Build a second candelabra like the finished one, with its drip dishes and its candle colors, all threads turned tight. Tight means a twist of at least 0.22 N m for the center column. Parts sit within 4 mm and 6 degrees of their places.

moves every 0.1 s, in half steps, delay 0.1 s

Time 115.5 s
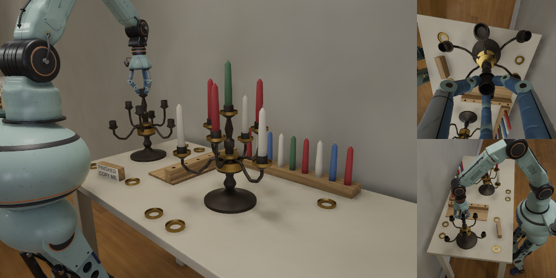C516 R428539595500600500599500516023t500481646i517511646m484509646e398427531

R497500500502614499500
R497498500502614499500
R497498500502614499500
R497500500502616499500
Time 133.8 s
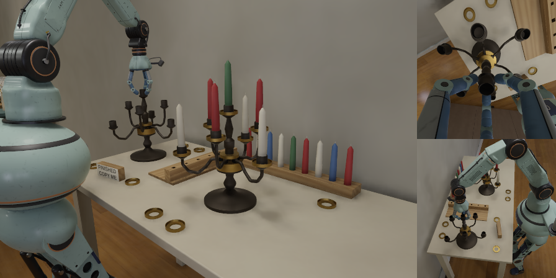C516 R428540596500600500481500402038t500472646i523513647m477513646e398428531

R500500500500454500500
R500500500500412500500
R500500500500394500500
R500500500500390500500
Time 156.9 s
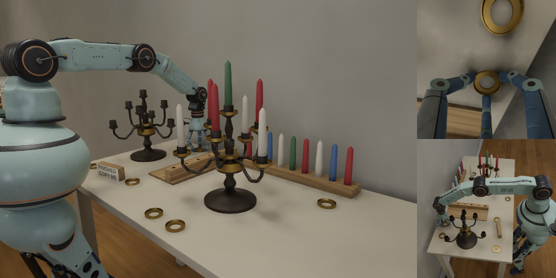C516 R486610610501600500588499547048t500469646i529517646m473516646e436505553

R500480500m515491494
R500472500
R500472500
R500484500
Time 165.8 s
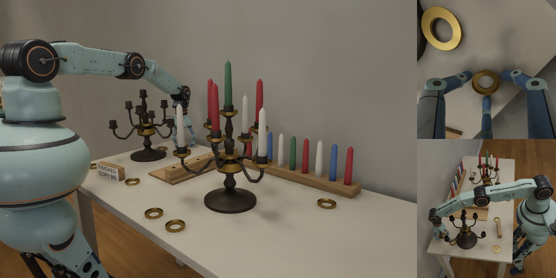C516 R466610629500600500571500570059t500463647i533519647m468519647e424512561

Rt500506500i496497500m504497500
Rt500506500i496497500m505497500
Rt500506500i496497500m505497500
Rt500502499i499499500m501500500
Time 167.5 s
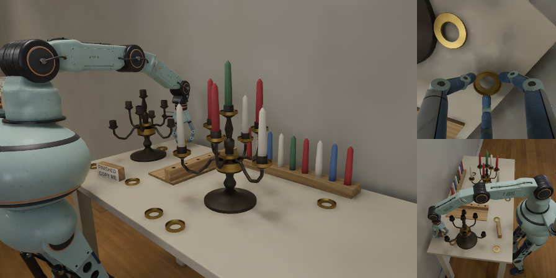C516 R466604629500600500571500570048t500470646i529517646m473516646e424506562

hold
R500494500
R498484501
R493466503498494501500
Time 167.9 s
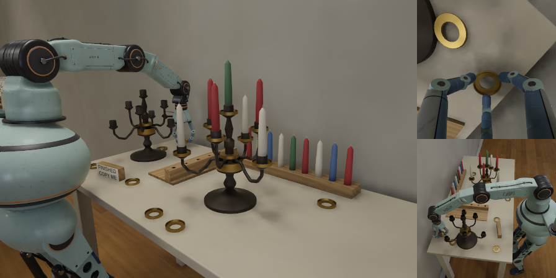C516 R466603629500600500571500570048t500470646i529517646m473516646e424504562

R485450504498488501500
R476428509500482500500
R469412512500476500500
R462400513498470501500
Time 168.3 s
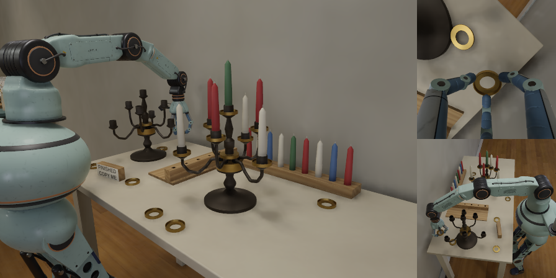C516 R461588631500600500561500579048t500470646i529517646m473516646e421490562

R457394514497466500500
R453392515497464500500
R448398508497464502500
R442408498497464502500
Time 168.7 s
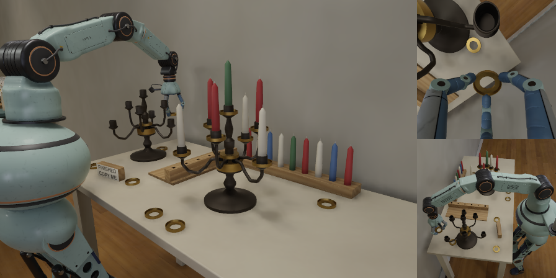C516 R452568633500600499541501591048t500470646i529517646m473516646e416477561

R435418483498464501500
R423436464498462501500
R416448449498462501500
R411456440498464501500
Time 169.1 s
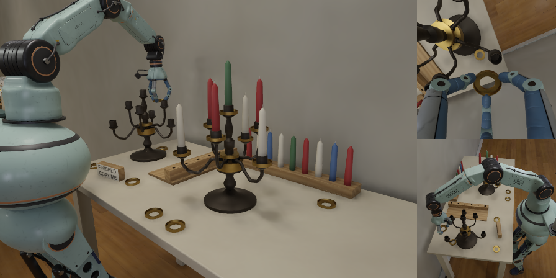C516 R434550626501600499510501599048t500470646i529517646m473516646e405452554

R409460437497466502500
R412466437497466502500
R418474442497468502500
R434486453497474502500
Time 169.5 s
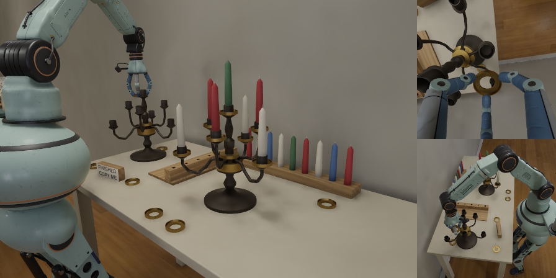C516 R415543613500600498485502599048t500470646i529517646m473516646e395436543

R451500465498480501500
R471512480498488501500
R487518493
R496518498
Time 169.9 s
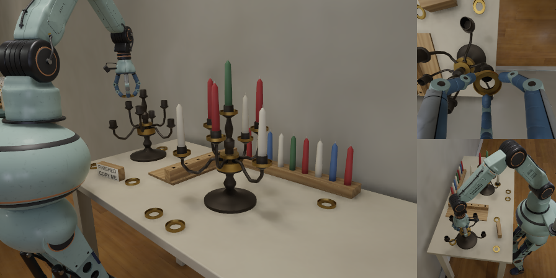C516 R408545608500600497475503597048t500470646i529517646m473516646e391433540

R500512500498500501500
R500506500
hold
hold
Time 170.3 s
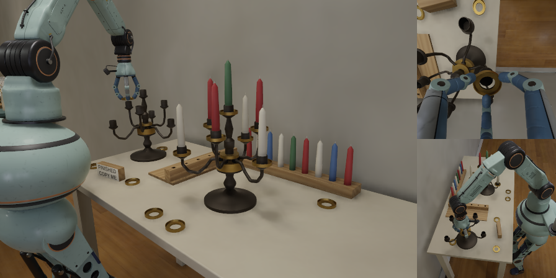C516 R408546608500600497475503597048t500470646i529517646m473516646e392433541

hold
R502502499
R503506498
R505508496
R503508498
R500508500
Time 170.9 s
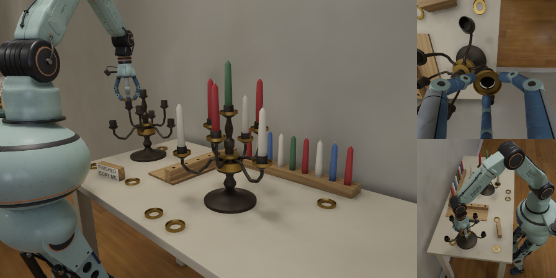C516 R409548607500600497475503597048t500470646i529517646m473516646e392434542

R500508500
R500508500
R500510500
R502510499
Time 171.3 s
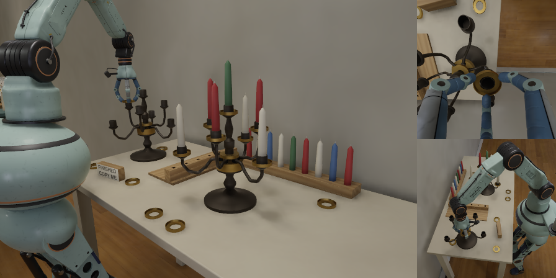C516 R409550607500600497475503597048t500470646i529517646m473516646e392435543

R502510499
R502510499
R502512499
R503512498
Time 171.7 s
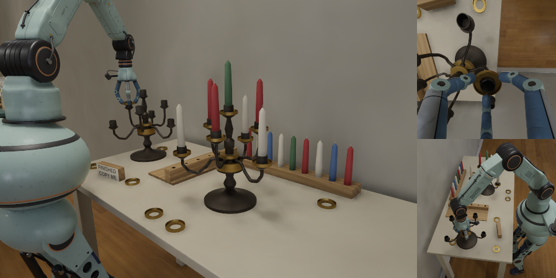C516 R409552607500600497475503597048t500470646i529517646m473516646e393436543

R502512499
R500510500
R500510500
R502508499
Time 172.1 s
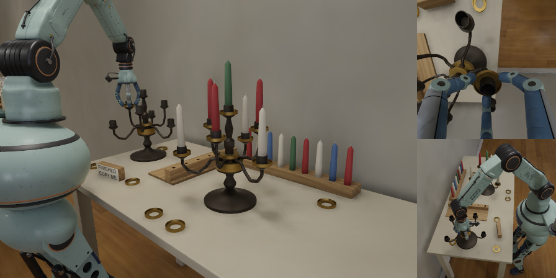C516 R409555607500600497475503597048t500470646i529517646m473516646e393437544

R500498500
R502498499
hold
hold
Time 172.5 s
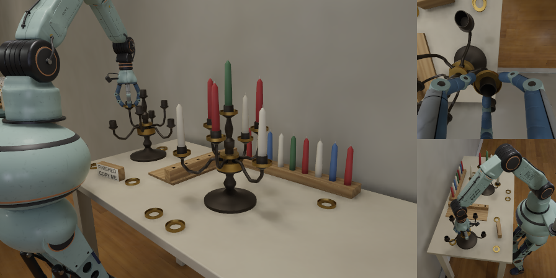C516 R409554607500600497475503597048t500470646i529517646m473516646e393436544

R500500500
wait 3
Rt500506499i492495498m508496498
Rt500501500i499500500m501500500
Rt500498500i502501500m498501500
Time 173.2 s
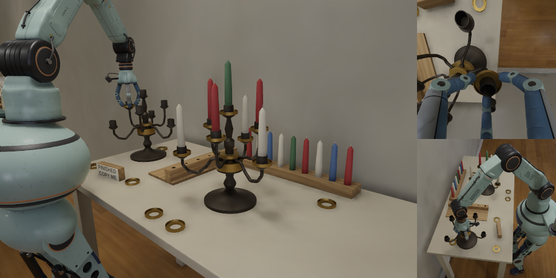C516 R409554607500600497475503597049t500469647i530517646m473517646e393436544

Rt500496500i503502500m496502500
Rt500492500i505503500m494503500
Ri505503500
Ri503501500
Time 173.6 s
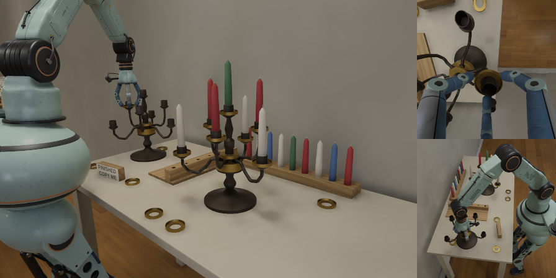C516 R409554607500600497475503597061t500462647i534520646m467519647e393436544

Ri500499500
R500496500t500497500i501500500m497501500
R500488500
R500474500
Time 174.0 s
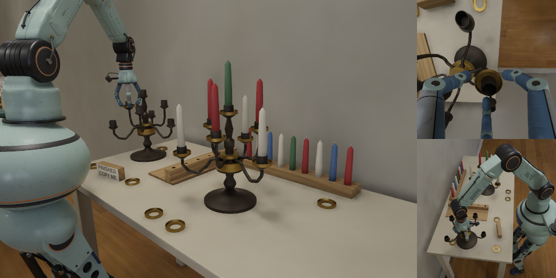C516 R409554607500600497475503597065t500460647i535520646m465520647e393436544

R500458500500502500500
R500438500500508500500
R500418500502516499500
R501400502502528499500
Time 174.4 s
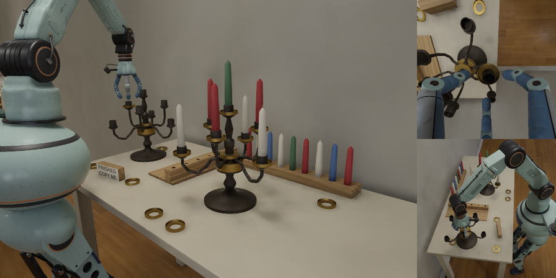C516 R409543607500600497479503598067t500458647i536521646m464521646e392432540

R501388502499540498500
R500382500499550498500
R501378502500558497500
R510386500500560497500
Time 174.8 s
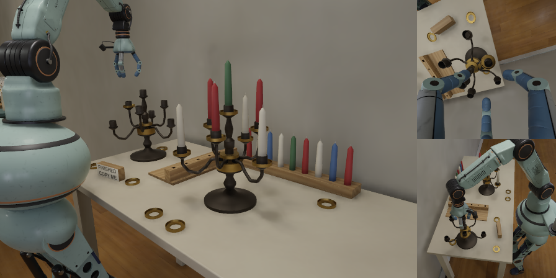C516 R409515607501600498517502598067t500458647i536521646m464521646e389424529

R527400499500560500500
R550424498500560500500
R574448500499562498500
R592472509499562498500
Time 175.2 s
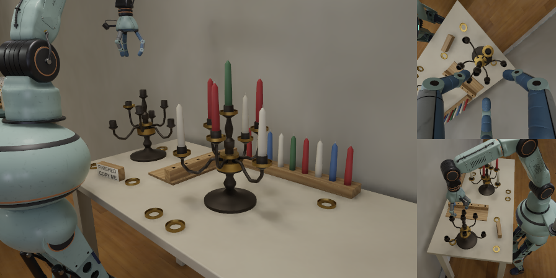C516 R417498607500600498554502584067t500458647i536521646m464521646e390422526

R600490525502560499500
R597502545502560499500
R587508564500560497500
R569524570500560497500
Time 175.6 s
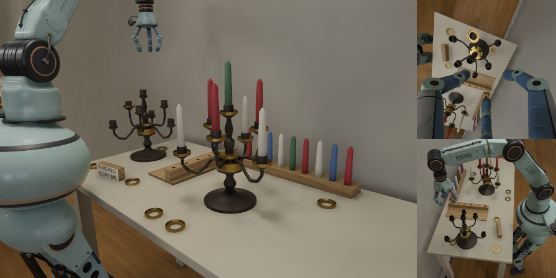C516 R440496615499600498589502546067t500458647i536521646m464521646e403435539

R552546566500560497500
R534570549502560496500
R518594529502560496500
R507610512503558498500
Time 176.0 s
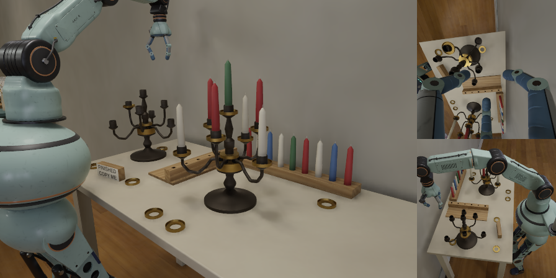C516 R448510626500600497600500501067t500458647i536521646m464521646e409449550

R501622504503558498500
R500628500502560499500
R500630500502562499500
R500628500502560499500
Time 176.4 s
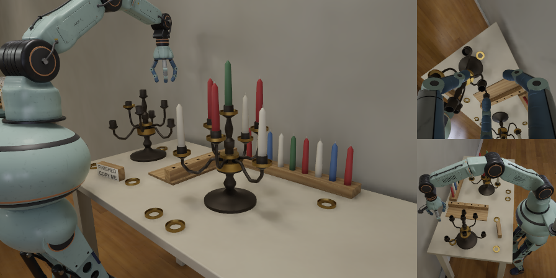C516 R449537627500600498591499457067t500458647i536521646m464521646e411454553

R499628498503560498500
R499624498503560498500
R497624500502560499500
R497626500502560499500
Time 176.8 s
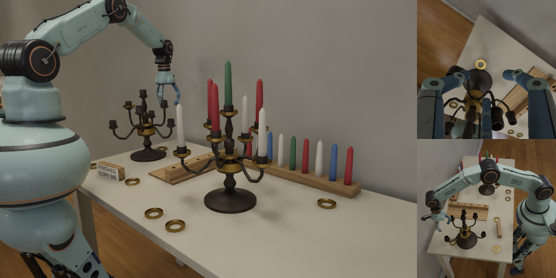C516 R448565627500600498562499422067t500458647i536521646m464521646e413465558

R500626500502558499500
R500618500502552499500
R500610500503544500500
R500594500504534499500
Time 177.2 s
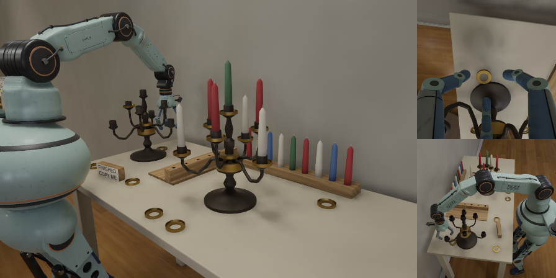C516 R448591627499600499527499404067t500458647i536521646m464521646e416481563

R500576500502522499500
R499552498502512499500
R500532500
R500516500
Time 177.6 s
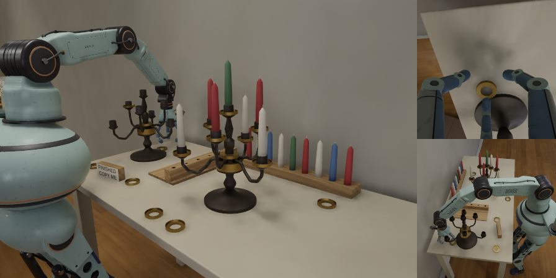C516 R448603627500600500515500401067t500458647i536521646m464521646e417490564

R500506500
hold
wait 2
R500502500
R499506498
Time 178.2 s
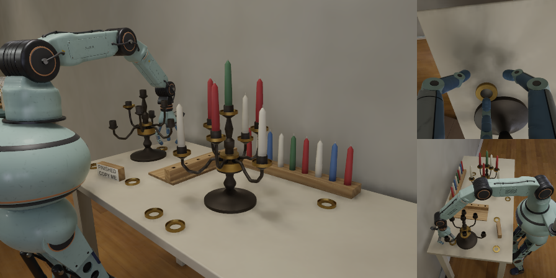C516 R448604627500600500516500401067t500458647i536521646m464521646e417490564

R499510498
R499512498
R499510498
R499508498
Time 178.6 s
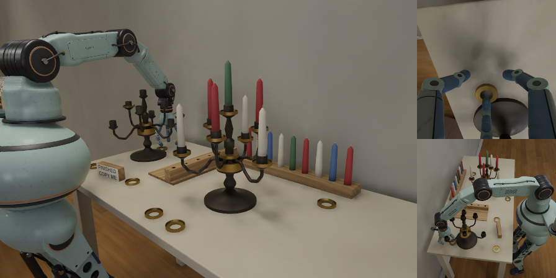C516 R448606626500600500516500401067t500458647i536521646m464521646e417492565

R500508500
R500510500
R500510500
R500510500
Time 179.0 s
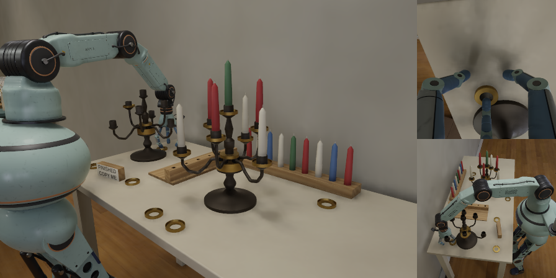C516 R448608626500600500516500401067t500458647i536521646m464521646e417493565

R501508502
R505504503
R508500507
R509498508
